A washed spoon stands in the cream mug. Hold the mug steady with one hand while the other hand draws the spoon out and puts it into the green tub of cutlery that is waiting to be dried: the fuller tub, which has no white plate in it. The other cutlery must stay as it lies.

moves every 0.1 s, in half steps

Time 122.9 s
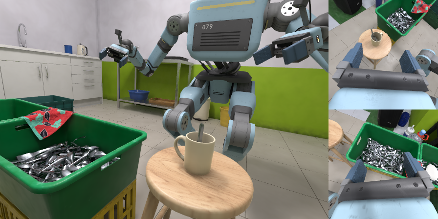C514 R434494453476550417406468508094e467502584 L572491366415551488485498599094e696504410

R500500500500500500460
R511504486502498499460 L497506499
R528510463504494498460 L493518499499498503500
R544514442507490496462 L490528498
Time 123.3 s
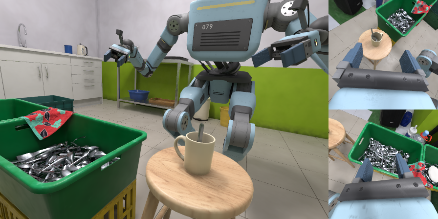C514 R438496447479552417405469505054e465503581 L571493365415550487484498599094e695505411

R555516427509486495500 L488534499499496503500
R559518421511484495500 L487542500498496505500
R563518421511482495500 L487548500496496506500
R565518420512482494500 L487548497496494506500
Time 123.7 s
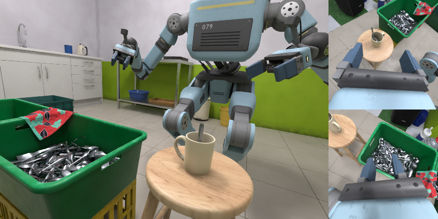C514 R451500430491559420404473491042e458509563 L568503365413547484481499598094e694509416

R562518419512480494500 L486548498499494507500
R562516419512480494500 L487548500499494507500
R563516421514480493500 L489548501496494506500
R563516421514478493500 L489548501497494508500
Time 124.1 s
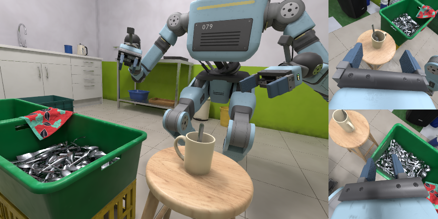C514 R465503412506567426406479474042e455513540 L565513365412542479476500597094e691514423

R562516419514478493500 L487550500497492508500
R562516419514478493500e511508393 L487548500497492508500
R563516421514478493500e516506395 L487548497497494508500
R563516421514478493500e518500399 L487548497497494508500
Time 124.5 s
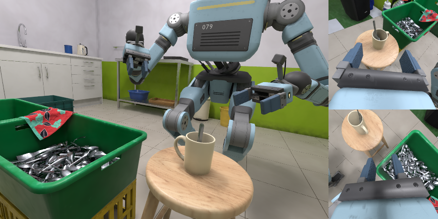C514 R477507396519573435410487458042e456514517 L563523365410536474472500596094e688518429

R561516422514478493500e521494400 L487548500497494508500
R562516424514478493500e524490402 L484548499497494508500
R562518424514478493500e530488404 L483548497496492506500
R562518424512480494500 L483546497496492506500
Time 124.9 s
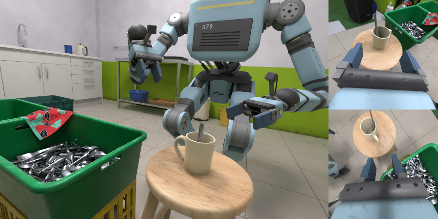C514 R493511377535579450419499441042e462512494 L558535365410529468466500594094e685521433

R560518425512480494500 L482546496497494508500
R560522425512482494500 L479544495497494508500
R562524424512482494500e548476413 L476542492498494505500
R561526426511484495500e554474417 L474538493498496505500
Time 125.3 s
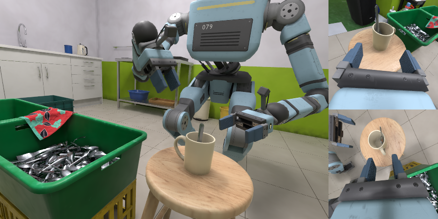C514 R507516360546581464429509430042e471507474 L553545363410524463462500593094e681523433

R560530429509486495500e552468422 L476534492498496505500
R556532438507488496500e551470432 L478526491
R546530450507490496500 L478520493499498503500
R531522469504494498500 L484512495
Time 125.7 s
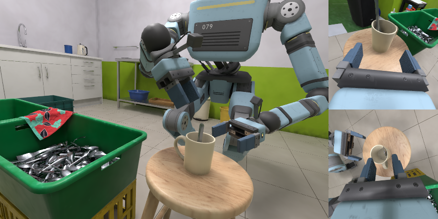C514 R518523347551582474436516425042e482500458 L548550361410521461460500592094e677522426

R512508487500498500500
hold
L500500500
R500502500
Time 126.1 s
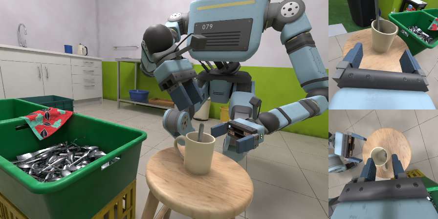C514 R519523346551582474436515424042e483499457 L548550361410521461460500592094e676522425

R506514495 L485506492
R514532488 L459512481
R521542485 L439516473
R524544486 L435516470
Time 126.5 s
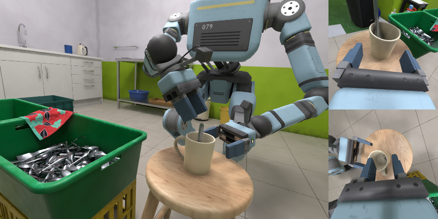C514 R523530344551582474436515425042e486499455 L538553357410521461460500592094e669522420

R525540487 L442514473
R523534488 L448512477
R518528491 L457510481
R514524493 L466508486
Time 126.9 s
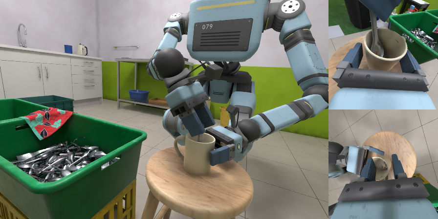C514 R527538341551582474436515425042e491498453 L527556352410521461460500592094e658519410

R509516495 L479506490
hold
hold
L500500500
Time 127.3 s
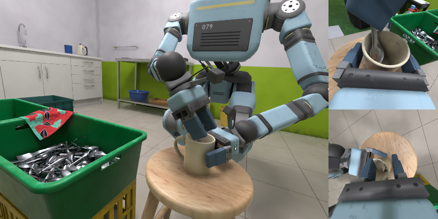C514 R528539341551582473436515425042e492498452 L525556351410521461460500592094e655518407

R500500500502500499460 L500500500500500500460
R500500500501500497460 L500500500500500500460
R500500500499500498460 L500500500500500500460
R500500500500500500473 L500500500500500500460
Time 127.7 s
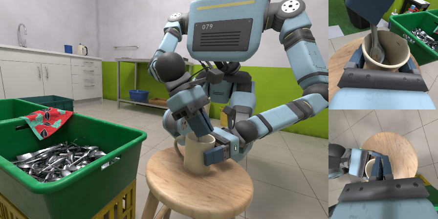C514 R528539341552581474436516425006e492498452 L525556351410521461460500592077e655518407

R500500500 L500500500500500500490
L500500500500500500490
L500500500500500500490
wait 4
R501482502
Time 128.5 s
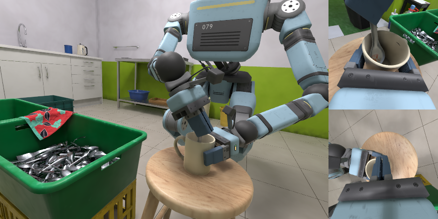C514 R528539341552582474436516425003e492498452 L525556351410521461460500592077e655518407

R502462504e496502504
R502442504e492500502
R503428505e486494498
R503420505e485488497
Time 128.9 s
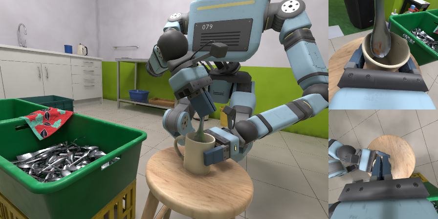C514 R529525342551582474436516425003e490498453 L525556351410521461460500592077e655518407

R503420505e486486494
R503428505e487488493
R503438505e490488494
R502464504
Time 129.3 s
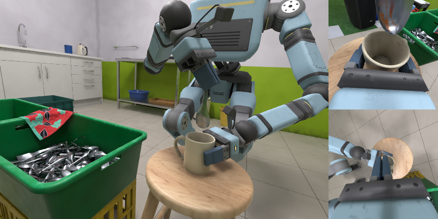C514 R529510343551582474436516425003e487495451 L525556351410521461460500592077e655518407

hold
hold
hold
hold
R472502512496498504500
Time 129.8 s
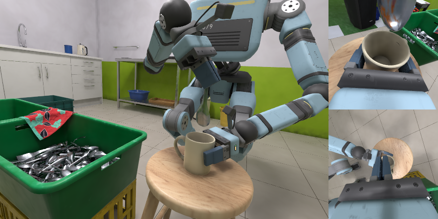C514 R529510343551582474436516425003e487495451 L525556351410521461460500592077e655518407

R444502526491496509500
R422506535484492513500
R413510537479488520500e440522555 L500500500
R413514537479486524500e441518557
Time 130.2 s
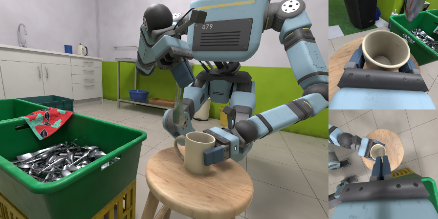C514 R513511350544583467440500420003e475499461 L525556351410521461460500592077e655518407

R417518535480486526500e442512554
R421518534480486528500e446508552
R425522534483486529500
R429522532486486530500
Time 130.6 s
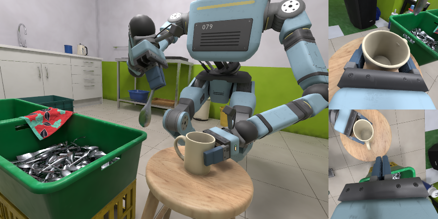C514 R498514357532585459450479416003e463501473 L525556351410521461460500592077e655518407

R430524531488484529500
R430528531490484530500
R432530530493484530500
R435532531496484531500e468494539
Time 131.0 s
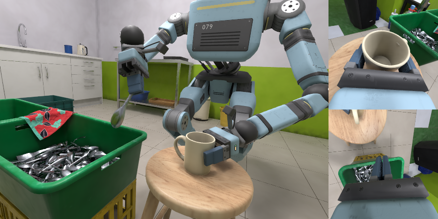C514 R480521365516587454470460413003e453499483 L525556351410521461460500592077e655518407

R434534529497484530500e470494538
R436536528499482530500e469490536
R436536528500482531500e470488533
R438540529503482532500e473488531
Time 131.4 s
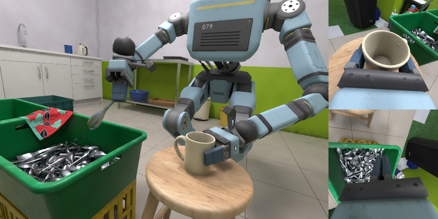C514 R467528371503589454489455412003e446497491 L525556351410521461460500592077e655518407

R438544529505482531500e476490528
R440548528508482529500
R440552528510482529500
R442554527512480528500
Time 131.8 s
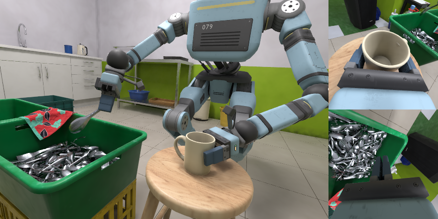C514 R452540378486590458515460410003e441495496 L525556351410521461460500592077e655518407

R445558528512480528500
R446564527514482527500
R446570527517482525500
R450578525519480524500
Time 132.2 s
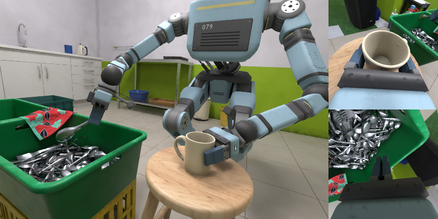C514 R440554384474590465536476410003e439493498 L525556351410521461460500592077e655518407

R454584524520480521500
R462590522521482519500e520514483
R467592519520484517500e528520477
R476588514514488511500
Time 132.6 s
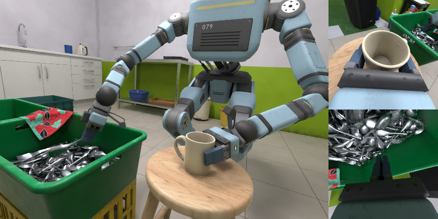C514 R431572388466590474550493413003e443496493 L525556351410521461460500592077e655518407

R482578509507494505500
R491566505
R497556504501500502500
R496544502
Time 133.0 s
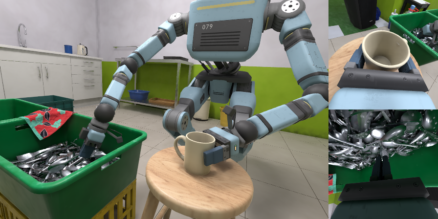C514 R428588390463590477553500415003e450500488 L525556351410521461460500592077e655518407

R498532501
R500516500
R501504502
hold
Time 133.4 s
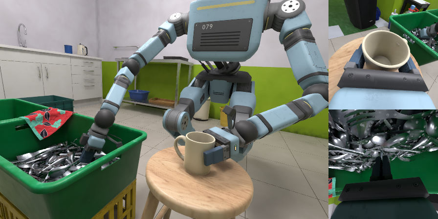C514 R428594390463590477553500415003e452501486 L525556351410521461460500592077e655518407

R500500500
R500500500500500500531 L500500500500500500517
hold
R500500500
hold
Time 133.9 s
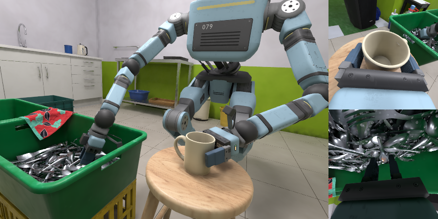C514 R428594390463590477553500415034e452501486 L525556351410521461460500592094e655518407

hold
hold
R500478500 L523496511
R503452501 L550492524
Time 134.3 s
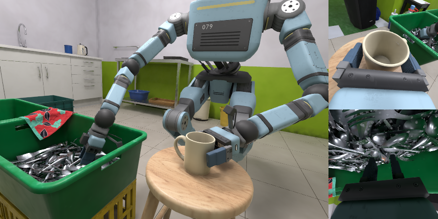C514 R428594390463590477553501415034e451500487 L526556351410521461460500592094e657519409

R504428504 L573486533501500497500
R510418506e461480538 L583480536501500493500e556540615
R516414510 L588474541504500487500e546534622
R522416513 L588470536508500480500e540522610
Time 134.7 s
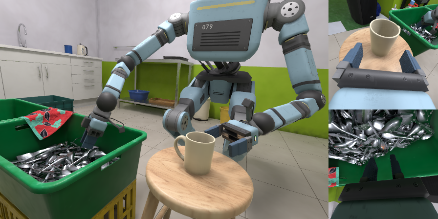C514 R430577391463590477553500415034e442496495 L542552359411525462461500592094e669527432

R527418518 L575470529507500483500e535510579
R531422520 L556472523505500488500e532502549
R531436518 L530482511503500492500e518498522
R528452515 L508494503e505498506
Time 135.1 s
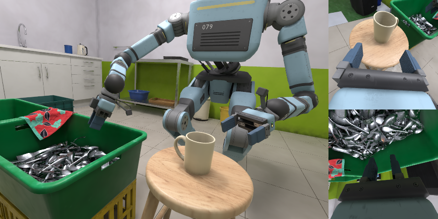C514 R437558396462590477554500416034e436491502 L558546365415538463461501592094e676528444

R516474510
L498500501
hold
hold
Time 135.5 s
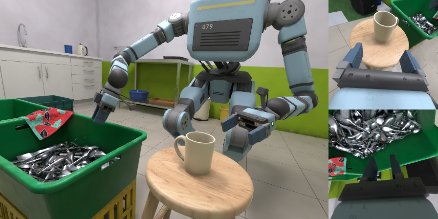C514 R439555397463590477553500415034e435490503 L558546365415538463461501592094e676527444

hold
hold
hold
hold
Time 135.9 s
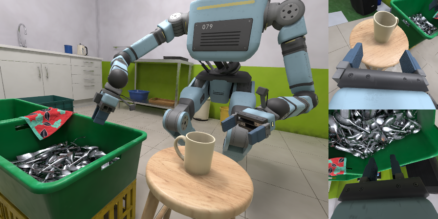C514 R439555397463590477553500415034e435490503 L558546365415538463461501592094e676527444

hold
hold
hold
hold
